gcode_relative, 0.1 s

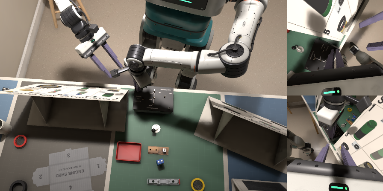R 378 -178 125, 26 64 -72, 93 -38 0, 50. L 394 -70 61, 0 0 -100, -65 -76 0, 7. Base. Camera 785 84 1023, -35 -12 -93, -31 95 0

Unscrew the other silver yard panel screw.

T2 G91 G1 X0.3 Y-0.1 Z0.3 A0.0 B0.0 C12.8 S0.4
